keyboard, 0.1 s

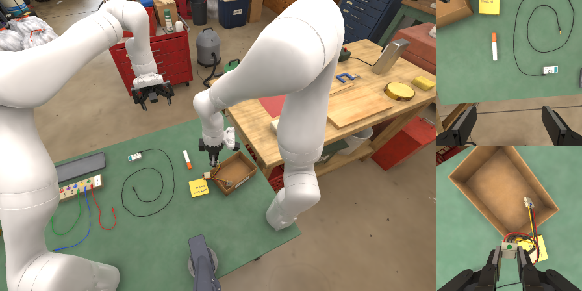R -16 679 428, 1 100 0, -4 0 -100, 22. L -240 525 588, 0 100 0, -95 0 -33, 85. Camera 777, 0 80 59, 100 0 0

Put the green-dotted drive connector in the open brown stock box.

R> d1 f3 w1 x10
